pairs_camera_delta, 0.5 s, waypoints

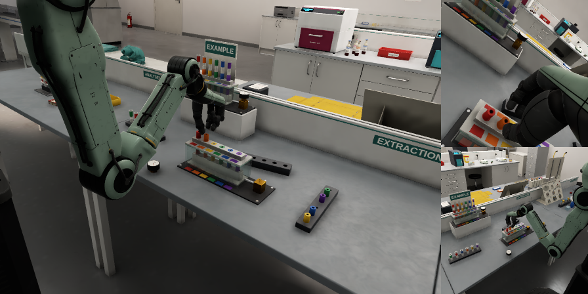R -48 -67 1059, -3 86 51, 62 -38 69, 24, tips 19 35 149, 31 78 150, 8 78 150, -13 48 76. Base. Camera 587, 5 -89 -45

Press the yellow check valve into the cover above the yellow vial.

position x=+114 y=+47 z=-100 rotation rx=-2.7 ry=+20.2 rz=+11.3 grip=-1 thumb thumb_x=+0 thumb_y=+1 thumb_z=+0 index index_x=+0 index_y=-1 index_z=+0 middle middle_x=+0 middle_y=-1 middle_z=+0 ring ring_x=+0 ring_y=+0 ring_z=+4 | base forward=+0 left=+0 turn_left=+0.0
